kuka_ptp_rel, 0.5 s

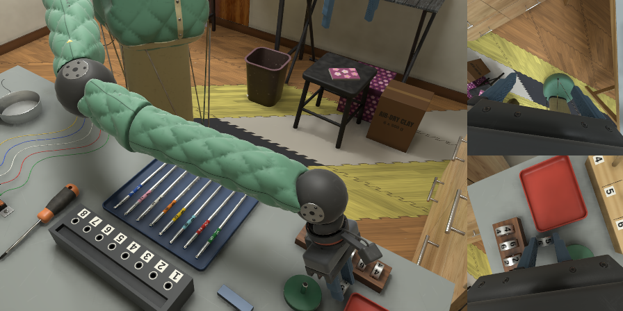R joints 78 4 -80 49 -112 64 15, 1072 124 26, 37 21 -91, 50 -86 0, 31. L joints 113 72 -97 126 -76 98 -126, 586 376 291, 0 0 -100, 0 -100 0, 110. Torso joints 603. Camera 1296 -182 669, -67 26 -70, 34 94 2

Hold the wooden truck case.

R: PTP_REL {A1 1.38, A2 0.57, A3 0.38, A4 1.35, A5 0.55, A6 1.59, A7 0.54}
R: GRIP(21.6)
